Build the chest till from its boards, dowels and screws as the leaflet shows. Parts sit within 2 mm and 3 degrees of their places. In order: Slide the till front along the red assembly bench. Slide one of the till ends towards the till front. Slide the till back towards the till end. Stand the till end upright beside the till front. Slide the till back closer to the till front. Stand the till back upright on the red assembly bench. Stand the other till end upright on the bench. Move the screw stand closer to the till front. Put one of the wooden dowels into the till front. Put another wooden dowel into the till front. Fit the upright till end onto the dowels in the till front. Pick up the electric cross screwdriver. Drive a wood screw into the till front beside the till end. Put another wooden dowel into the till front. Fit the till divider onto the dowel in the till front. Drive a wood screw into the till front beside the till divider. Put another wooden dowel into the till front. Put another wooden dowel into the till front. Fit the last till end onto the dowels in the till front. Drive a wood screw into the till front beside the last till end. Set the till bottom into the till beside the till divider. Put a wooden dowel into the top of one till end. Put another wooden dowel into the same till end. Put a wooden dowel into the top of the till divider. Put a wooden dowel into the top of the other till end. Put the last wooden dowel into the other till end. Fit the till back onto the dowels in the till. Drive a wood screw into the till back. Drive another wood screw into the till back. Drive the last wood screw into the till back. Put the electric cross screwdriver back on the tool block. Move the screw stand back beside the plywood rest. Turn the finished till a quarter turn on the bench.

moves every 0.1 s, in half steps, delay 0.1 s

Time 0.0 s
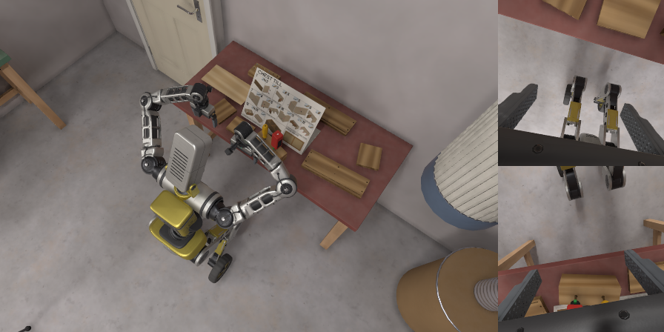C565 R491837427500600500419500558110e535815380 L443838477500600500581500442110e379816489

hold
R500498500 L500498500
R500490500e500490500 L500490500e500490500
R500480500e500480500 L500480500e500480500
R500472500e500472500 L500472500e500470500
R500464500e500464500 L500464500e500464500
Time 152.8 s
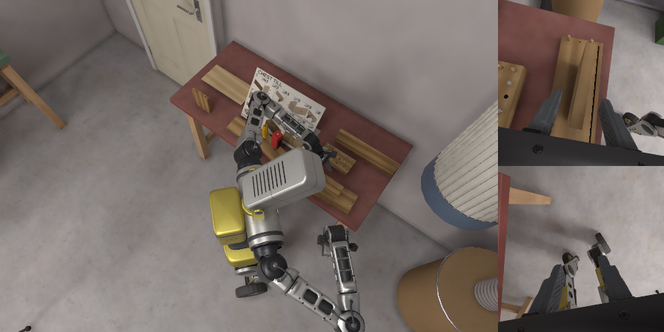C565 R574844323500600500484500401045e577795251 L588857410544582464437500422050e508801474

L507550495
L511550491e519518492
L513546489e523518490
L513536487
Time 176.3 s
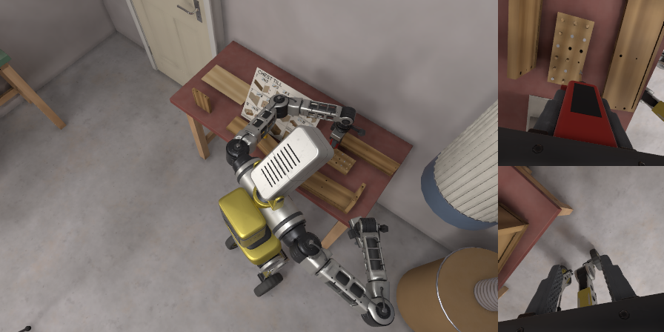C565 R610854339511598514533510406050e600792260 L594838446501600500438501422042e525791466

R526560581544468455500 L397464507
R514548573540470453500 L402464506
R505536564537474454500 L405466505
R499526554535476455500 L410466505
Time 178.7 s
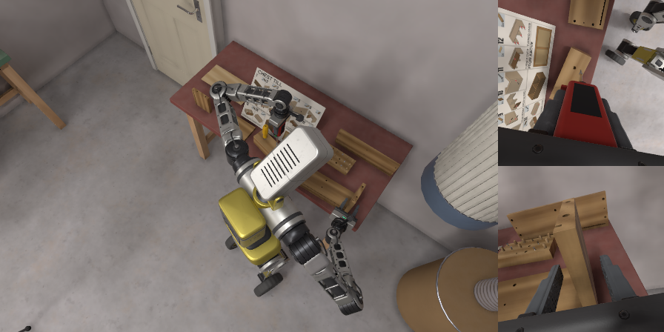C565 R620872383556524579581500442050e590833272 L530817449500600500438500422042e467785476

R520510531
R514506521
R508504511
hold
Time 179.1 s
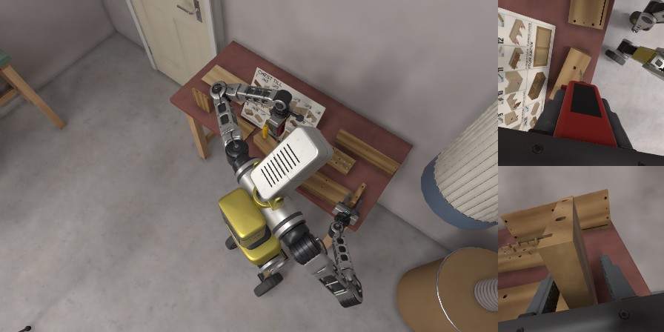C565 R623874388556524579581500442050e591835277 L530817449500600500438500422042e467785476

hold
R498498499500500500460
R500500500500500500460
R500500500500498500460
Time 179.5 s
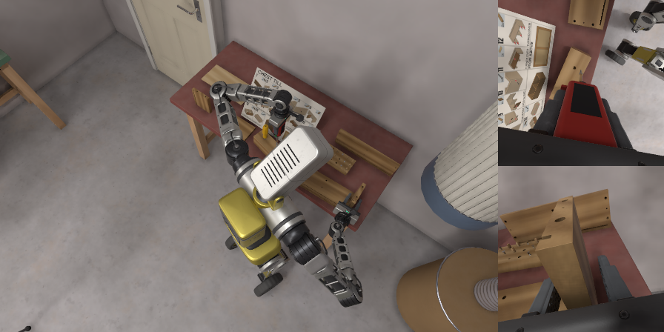C565 R623874388556524579581500442018e591835277 L530817449500600500438500422042e467785476

R500500500500498500483
R500498500500500500500
R500494500
R500488500
R500472500
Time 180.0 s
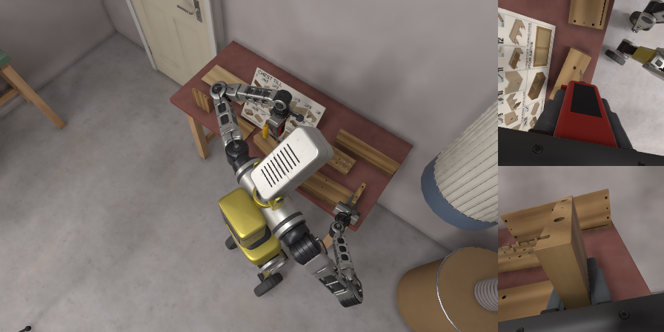C565 R623874388556525579582500442018e592835277 L530817449500600500438500422042e467785476

R501458498
R500448500
R499446502
R499456502
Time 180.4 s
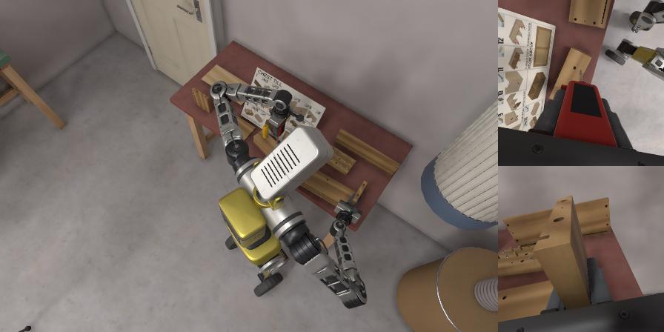C565 R623867387556525579582497443018e594831275 L530817449500600500438500422042e467785476

R498472499
R500484500
hold
hold
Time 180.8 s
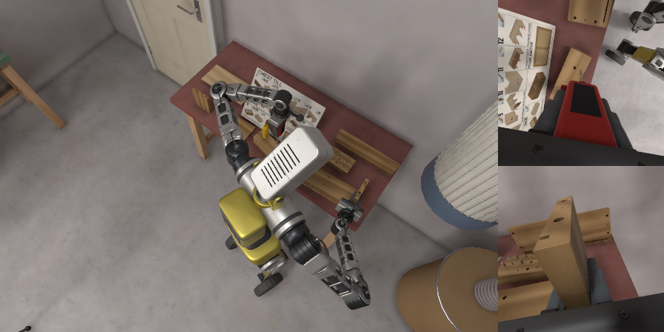C565 R623860388556525579582497442018e596828274 L530817449500600500438500422042e467785476

R498498499506500505500
hold
hold
R500496500504500505500
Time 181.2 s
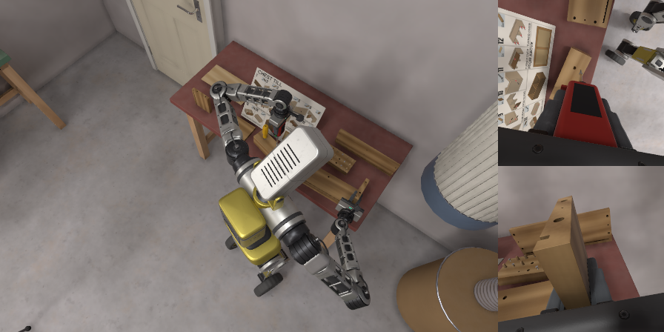C565 R623860388556525579582499442018e595829274 L530817449500600500438500422042e467785476

Re486512497
R499496502506500505500e469528495
Re461536493
R498496499e460534495
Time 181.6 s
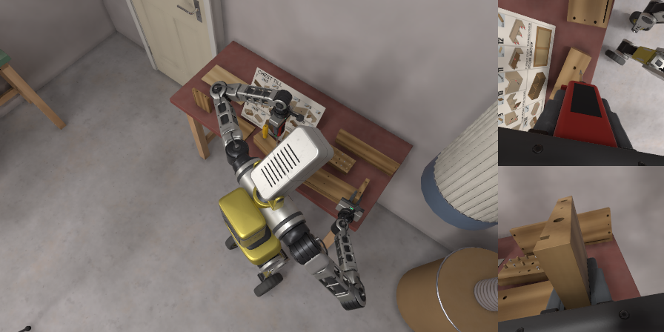C565 R623860388556525579582500443018e592831274 L530817449500600500438500422042e467784476

Re458534498
Re456534502
Re455534504
Re456534506
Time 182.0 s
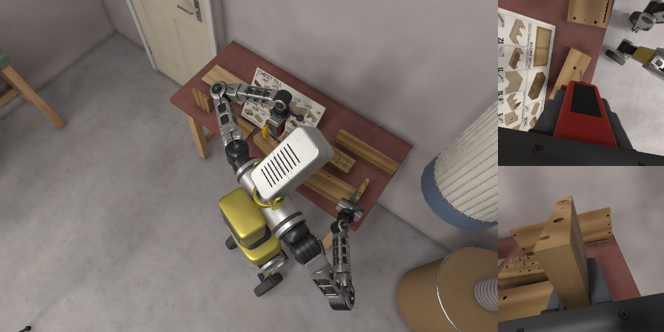C565 R623860388556525579582500443018e582840273 L530817449500600500438500422042e467784476

Re455532508
Re456530511
Re458528512
R497496501509502509500
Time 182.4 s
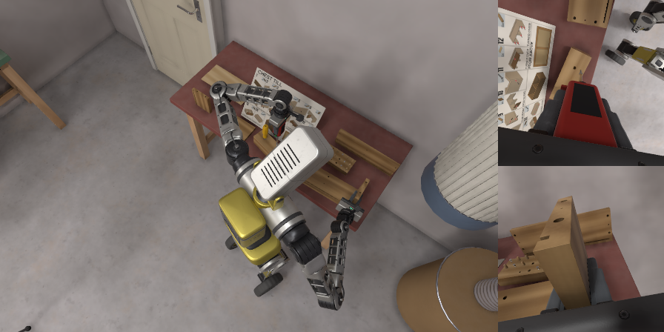C565 R623860388556525579582500443018e575845274 L530817449500600500438500422042e467785476

R495496502516502517500e484508505
R493498505524500533500e487506502
R489502508532500546500e487506502
R484504510540502552500
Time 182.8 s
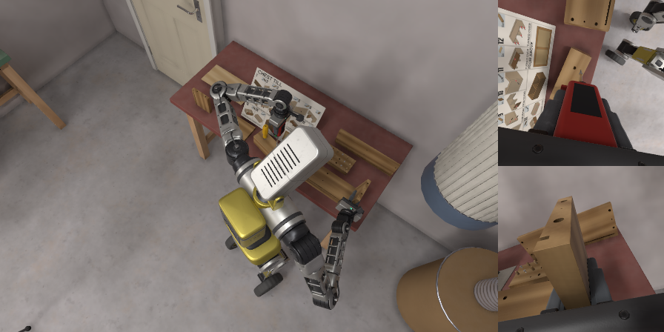C565 R622861389551524583579526444018e570848275 L530817449500600500438500422042e467785476

R478508511541502555500
R477506513542502558500
R474506516542502558500
R470504518541500555500
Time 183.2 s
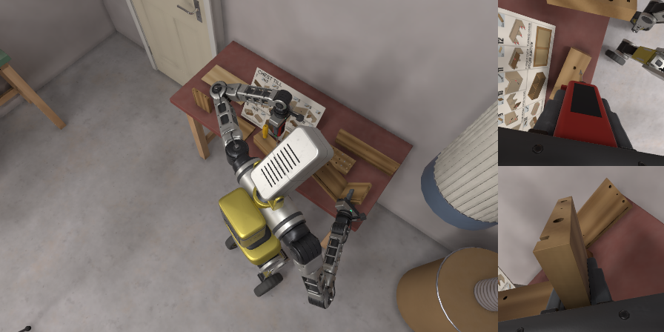C565 R618863391544519588561565455018e566850276 L530817449500600500438500422042e467785476

R469502520541500555500
R467504521541502555500
R464502522541502555500
R463500524541500555500
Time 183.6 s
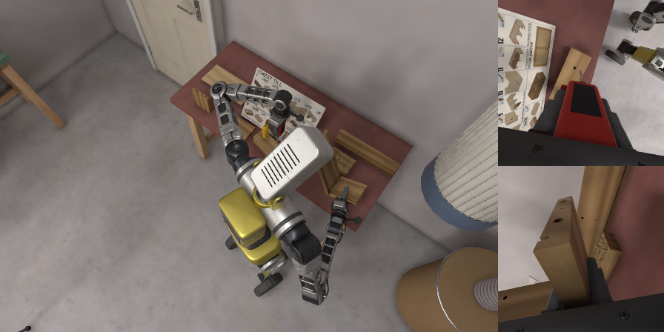C565 R610864397539507592522596483018e559854281 L530817449500600500438500422042e467785476

R464500526541500555500
R465502525542502553500
R465502525540502552500
R466502523539500552500
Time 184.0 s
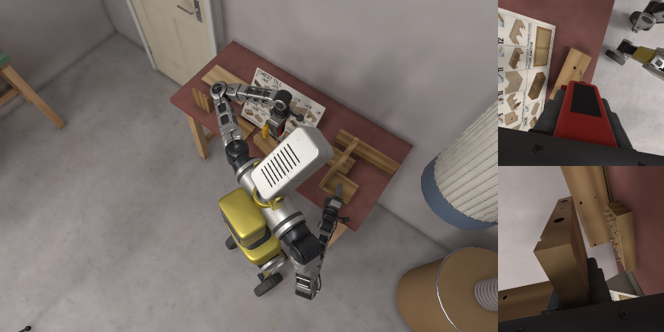C565 R602865402540494591481597514018e552857286 L530817449500600500438500422042e467785476

R468504522539500550500e491508522
R471506521539500550500
R472506519538500549500
R475502518536500548500
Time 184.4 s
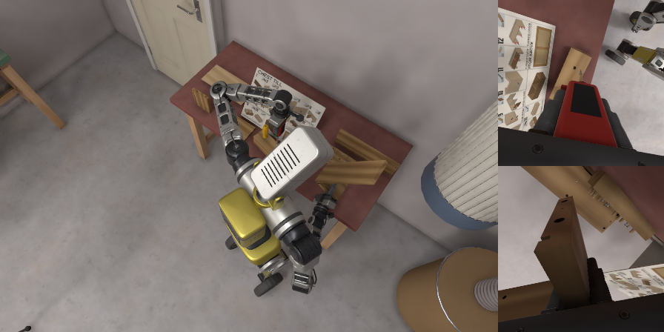C565 R595867407545483588445572542018e550859292 L530817449500600500438500422042e467785476

R476504517537500546500
R479504514537500546500e498504526
R486504511535500545500e514502521
R492508507532500542500e527502518
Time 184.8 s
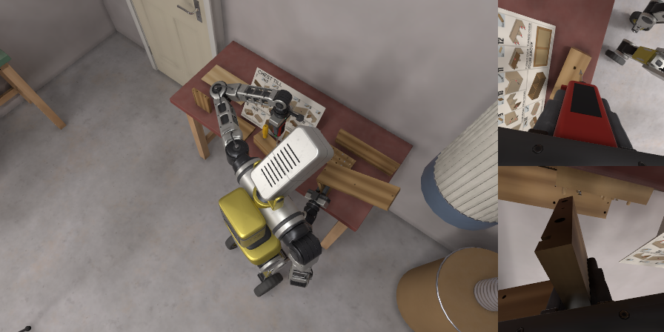C565 R591868410554477581425530559018e549860297 L530817449500600500438500422042e467784476

R495512504531498536500e531500518
R497514501521498524500e526500516
R500516500508498511500e514500512
R500514500500500500500e507502508
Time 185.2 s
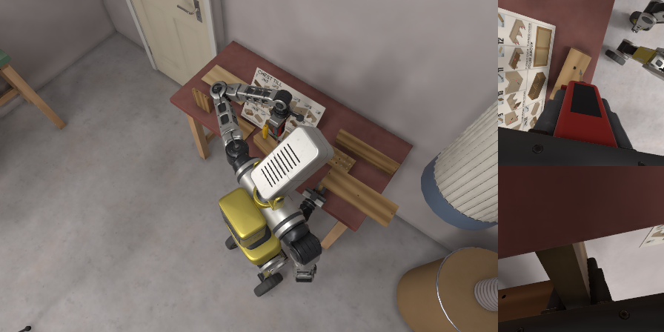C565 R591872410560476576421499561018e553860301 L530817449500600500438500422042e467784476

R499508502e506502510
R499504502
hold
hold
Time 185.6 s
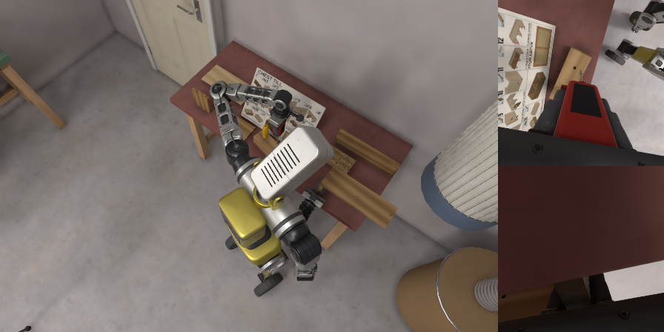C565 R591874410560476576421499562018e554860302 L530817449500600500438500422042e467784476

hold
R500498500498500495500 L519494485500496500500
L545490469500490500500
L579486453500482500500
R500496500 L601482440500474500500e631468503
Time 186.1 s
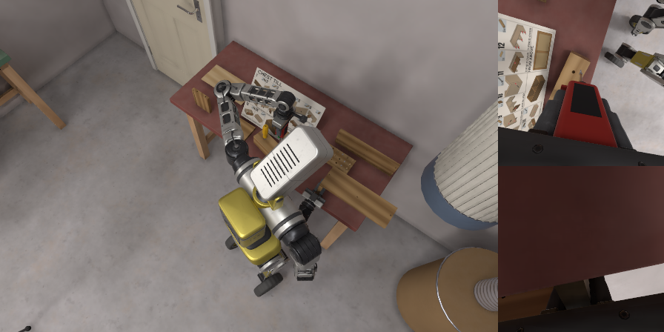C565 R591874410560476576421499562018e554860302 L535816446500600500441500419042e474784477

L613480430501472498500e637454488
L615478427501472498500e632448472
L613480426499472497500e624448456
L613480426499472497500e615460447
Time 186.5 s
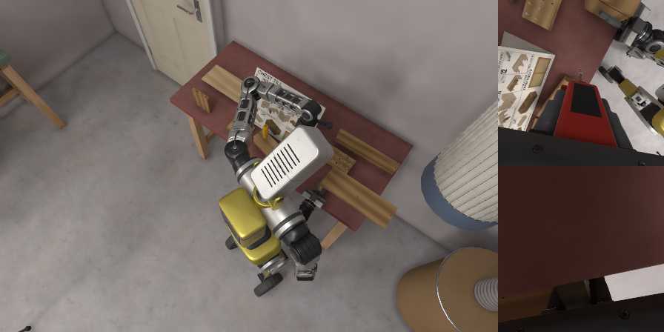C565 R591874410560476576421499562018e554860302 L562812429500600500461500408042e511773472

L612482427499472497500e612474436
L605488433501474498500e599478430
L581490448501480498500
L557490464499486497500
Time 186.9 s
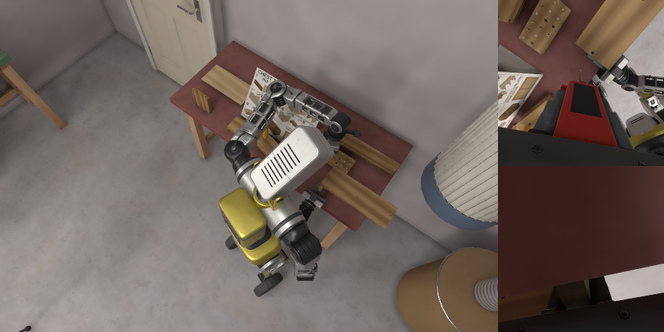C565 R591874410560476576421499562018e554860302 L583809416500600501478500402042e529769461

L530492482
L510496494
hold
hold
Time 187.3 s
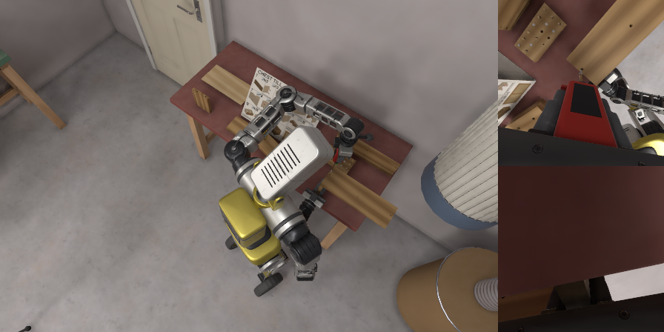C565 R591874410560476576421499562018e554860302 L592808410501600500485500401042e536768454

hold
hold
L497502496500498500500
L498506495
L498512495502498501500
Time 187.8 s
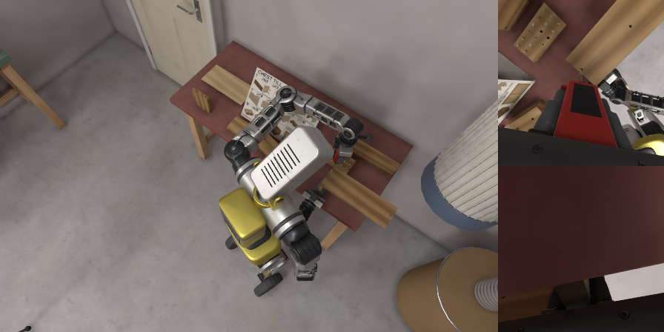C565 R591874410560476576421499562018e554860302 L591809410501600500485500401042e536768455

L497518496
L497518496
L498514499
L498510499
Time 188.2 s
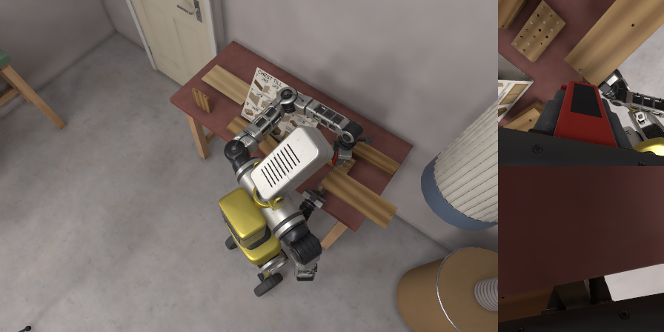C565 R591874410560476576421499562018e554860302 L591813409500600501486501401042e537770455

L498508499
hold
L500498500
hold
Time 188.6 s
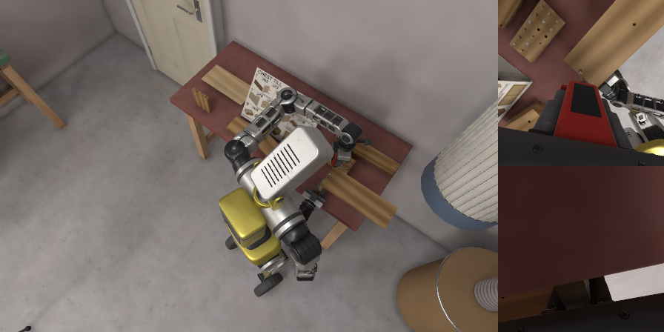C565 R591874410560476576421499562018e554860302 L591815409500600501486501401042e537771455

hold
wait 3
L498496499
hold
hold
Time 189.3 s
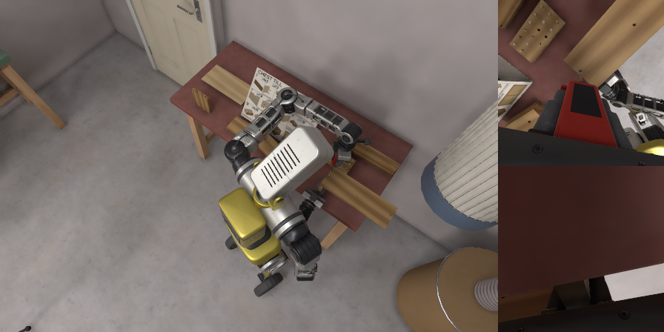C565 R591874410560476576421499562018e554860302 L591815409500600501486501401042e537771455

hold
L498500499
L498506499
L500510500
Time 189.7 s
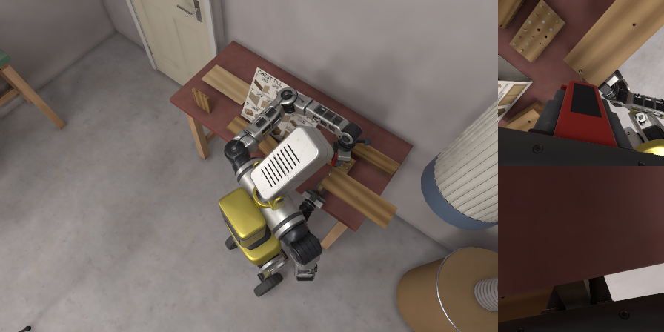C565 R591874410560476576421499562018e554860302 L591815409500600501486501401042e537771455

L500512500
L498512499
L498512499
L498510499
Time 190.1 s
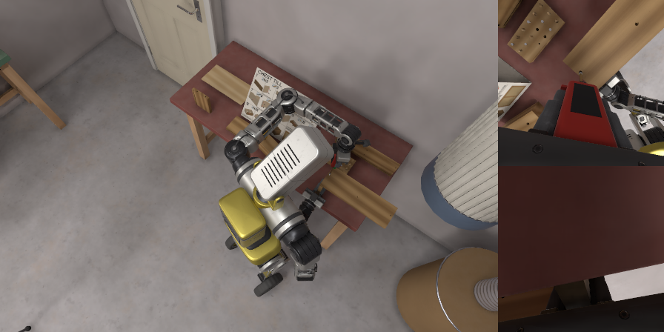C565 R591874410560476576421499562018e554860302 L591818409500600501486501401042e537772455

L498510499
L498516499
L500520500499500502500
L500526500
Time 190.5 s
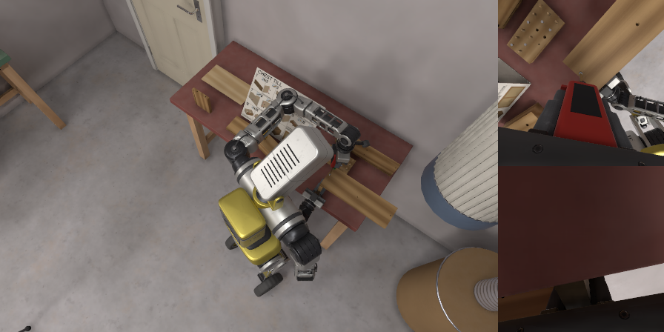C565 R591874410560476576421499562018e554860302 L591819409501600501486501401042e537773455

L497528501
L497530501
hold
L498530499
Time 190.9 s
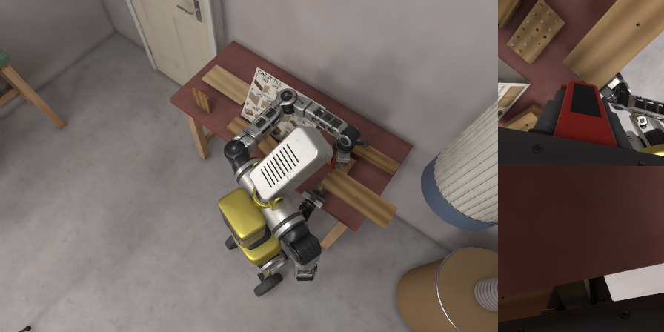C565 R591874410560476576421499562018e554860302 L591819409501600501487501401042e537773456

L498532499
hold
hold
hold
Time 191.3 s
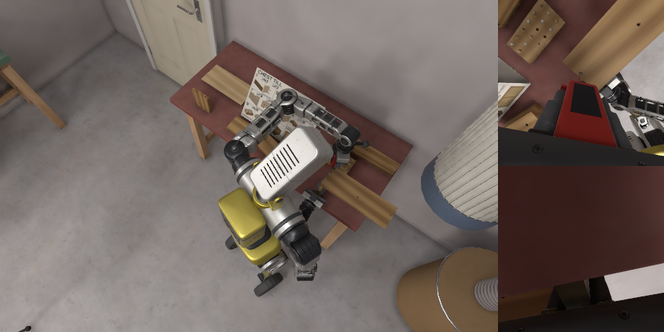C565 R591874410560476576421499562018e554860302 L591819409501600501487501401042e537774455

hold
L498530499
L498530499
L498530499
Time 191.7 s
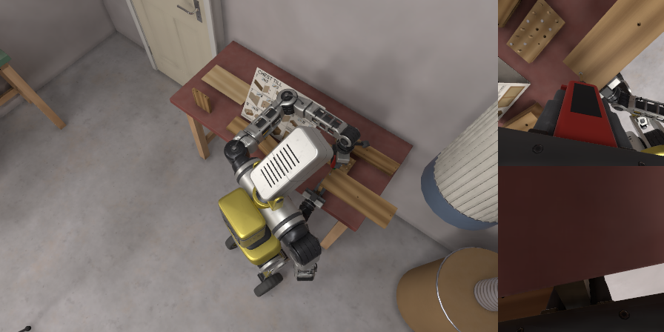C565 R591874410560476576421499562018e554860302 L591820409501600501487501401042e537774455

L498532499
hold
hold
hold
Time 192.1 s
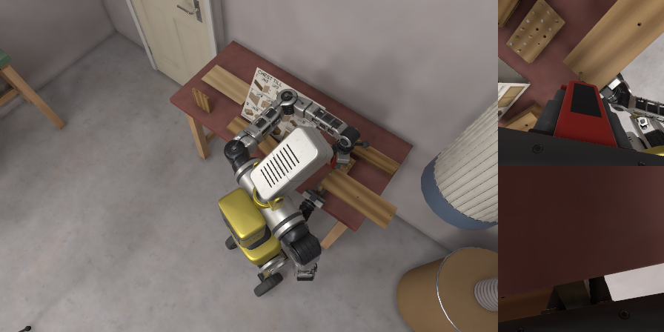C565 R591874410560476576421499562018e554860302 L591820409501600501487501401042e537774455

L498532499
hold
hold
hold
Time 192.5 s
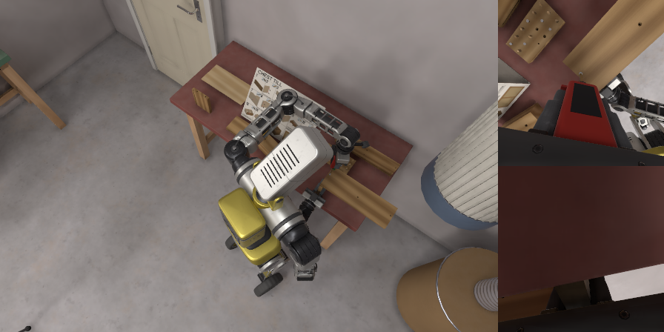C565 R591874410560475576421499562018e554860302 L591821409501600501487501401042e537774455

L498532499
hold
hold
L500532500
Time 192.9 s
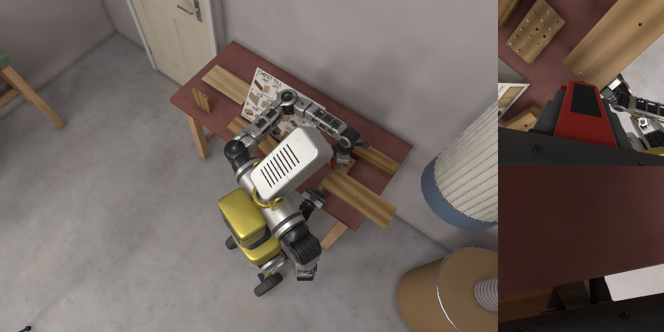C565 R591874410560475576421499562018e554860302 L591821409501600501487502401042e537774456

hold
L498532499
hold
hold
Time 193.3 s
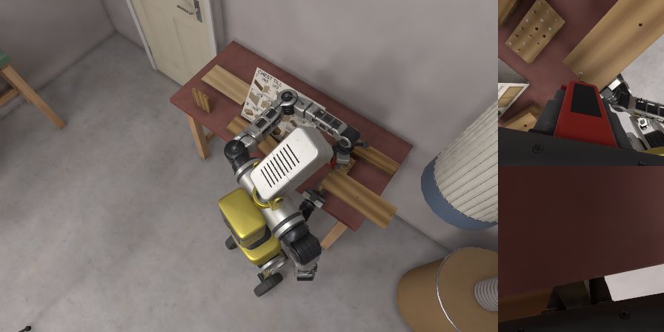C565 R591874410560475576422499562018e554860302 L591821409500600501488501401042e537774455

L498532499
hold
L498532499
hold
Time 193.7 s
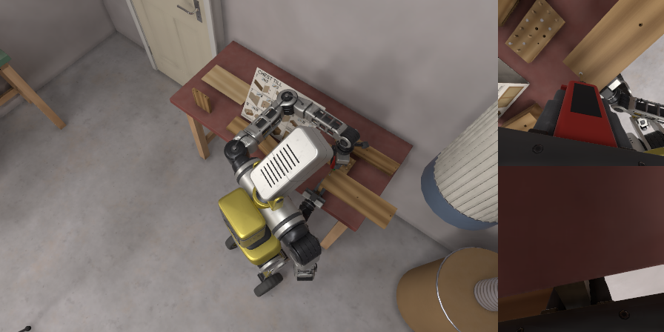C565 R591874410560475576422499562018e554860302 L591822409500600501488502401042e537775456

L498532499
hold
L498532499
hold
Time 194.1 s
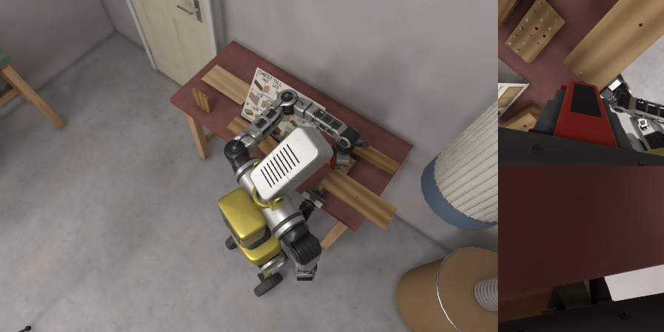C565 R591874410560475576422499562018e554860302 L591822409500600501488502401042e537775456

L498532499
hold
L498532499
hold
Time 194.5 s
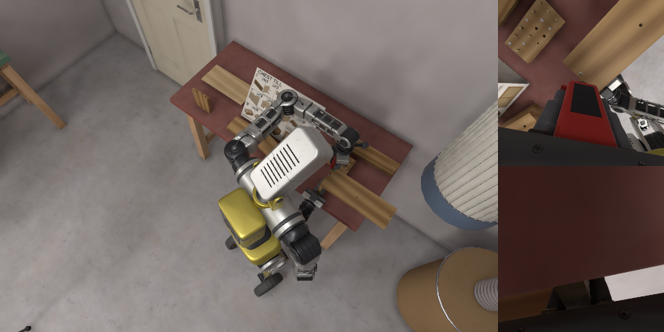C565 R591874410561475576422499562018e554860302 L591822409501600501488501401042e537775456

L500532500
hold
L498532499
hold
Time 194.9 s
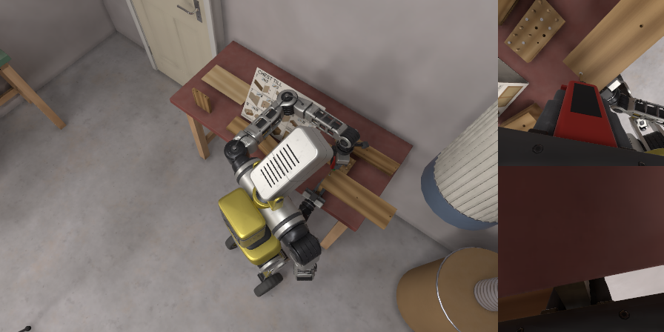C565 R591874410561475575422499562018e554860302 L591822409500600501489501401042e537775456

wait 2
L498526499
L497520501
L498504499
L497486501499508502500
L492462507499506502500
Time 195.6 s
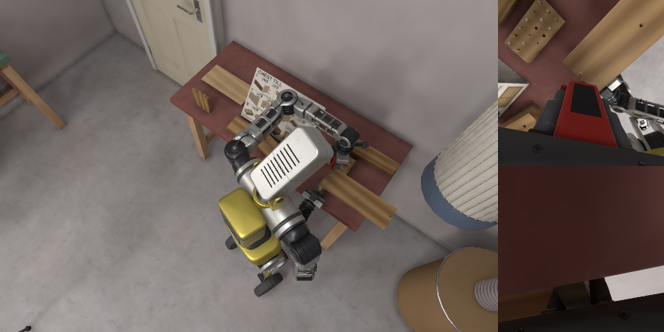C565 R591874410561475575422499563018e553860302 L591822409500600501487501401042e537775456

L480444517497504501500
L452456536498504499500
L422476554
L406490564e410498561
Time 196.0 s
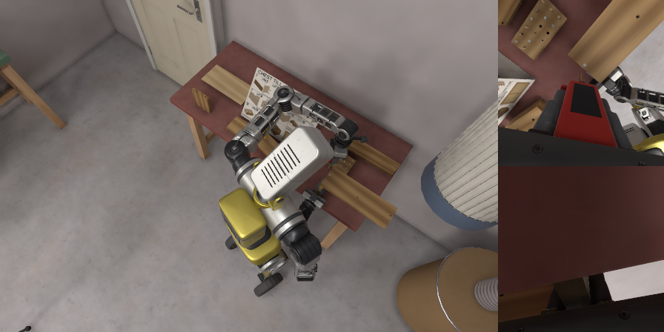C565 R591874410560476576421499562018e554860302 L584813415500600500483500402042e527772463

L399494569
L395498572
L390500573
L389500575
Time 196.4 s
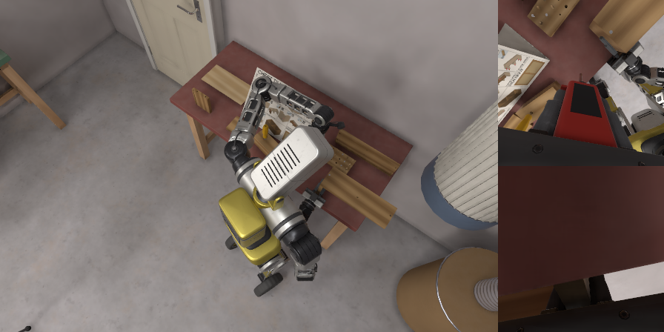C565 R591874410560476576421499562018e554860302 L564812429500600500483500401042e509774473

L392498573
L398508566
L409518559
L435524543
